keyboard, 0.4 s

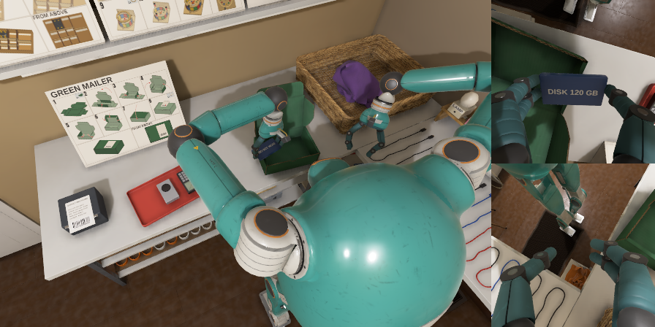R 414 790 601, -23 87 -44, -84 5 54, 51, tips 0 -35 146, 12 34 146, -12 33 146. L 93 817 621, -1 100 -2, -80 -2 -60, 94, tips 0 56 146, 12 -55 147, -12 -55 147. Base. Camera 936, 1 83 56, 100 -2 0

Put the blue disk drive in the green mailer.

L> d74 f1 w31 e16 x15
